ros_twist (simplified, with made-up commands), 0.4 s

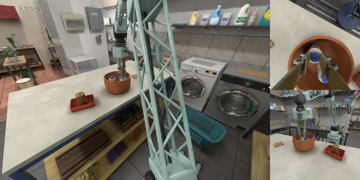R 734 -377 147, 0 0 -100, -33 94 0, 33. Camera 44 147 527, 60 -59 -53, -70 -71 0

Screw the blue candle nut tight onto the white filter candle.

twist: {linear: {x: 0.000, y: 0.000, z: 0.000}, angular: {x: 0.00, y: 0.00, z: -1.53}}
gripper: {position: 0.026}
